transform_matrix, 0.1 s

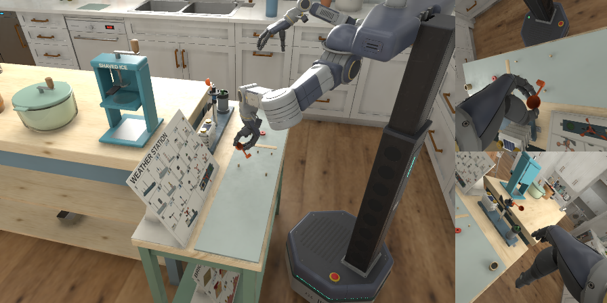R 584 -115 1117, 10 14 -99, 57 80 17, 96, tips 15 -12 123, 21 106 124, 4 106 125, -13 107 122, -28 104 102. L 360 366 918, 42 42 -81, 32 77 56, 27, tips 14 -27 124, 24 -69 125, 6 -68 125, -10 -42 56, -22 -41 51. Base. Camera -356 1167 1705, 56 -57 -61, -73 -69 -2
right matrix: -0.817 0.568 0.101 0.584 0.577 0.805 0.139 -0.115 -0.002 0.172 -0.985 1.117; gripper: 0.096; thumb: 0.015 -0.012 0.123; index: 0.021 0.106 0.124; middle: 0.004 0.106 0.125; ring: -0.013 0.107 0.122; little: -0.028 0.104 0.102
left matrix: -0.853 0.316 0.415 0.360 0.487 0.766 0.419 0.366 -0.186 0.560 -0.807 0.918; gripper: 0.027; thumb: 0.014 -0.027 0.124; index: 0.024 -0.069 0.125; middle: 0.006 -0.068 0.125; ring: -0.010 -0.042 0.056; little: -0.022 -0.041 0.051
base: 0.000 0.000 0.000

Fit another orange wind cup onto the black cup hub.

right matrix: -0.817 0.568 0.101 0.584 0.577 0.805 0.140 -0.115 -0.002 0.173 -0.985 1.118
left matrix: -0.769 0.353 0.533 0.375 0.603 0.677 0.422 0.353 -0.212 0.646 -0.734 0.930; gripper: 0.012; thumb: 0.016 -0.045 0.119; index: 0.023 -0.059 0.122; middle: 0.006 -0.060 0.122; little: -0.021 -0.041 0.052
